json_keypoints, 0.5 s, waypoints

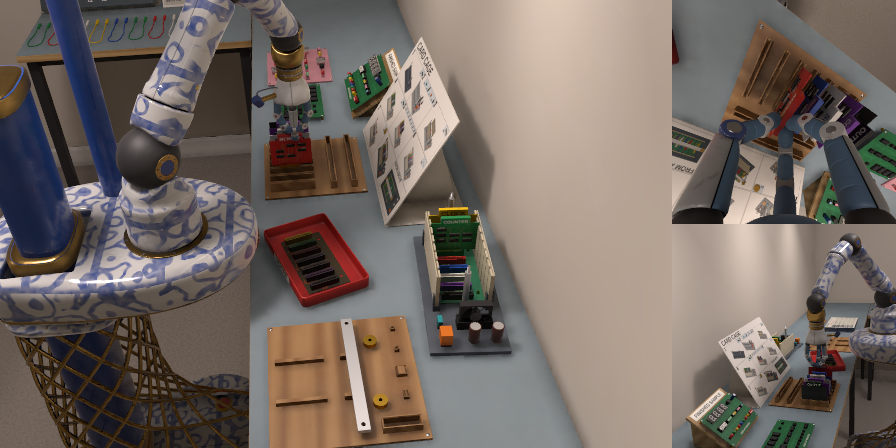R 320 393 123, 0 0 -100, -1 100 0, 5, tips 0 -12 147, 7 7 145, -7 7 144. Base. Camera 320 -1063 1003, 5 78 -63, 100 -9 -3
{"arm": {"points": [320.0, 392.4, 242.5, 320.2, 379.9, 122.5, 320.0, 405.4, 122.6], "thumb": [0.0, -12.4, 146.7], "index": [7.3, 6.7, 145.1], "middle": [-7.3, 6.7, 144.4]}, "base": [0.0, 0.0, 0.000]}

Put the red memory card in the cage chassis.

{"arm": {"points": [375.0, 331.3, 306.2, 374.2, 319.7, 186.3, 374.4, 339.7, 186.1], "thumb": [0.0, -2.2, 141.7], "index": [2.1, -2.4, 141.1], "middle": [-2.3, -0.9, 140.7]}}
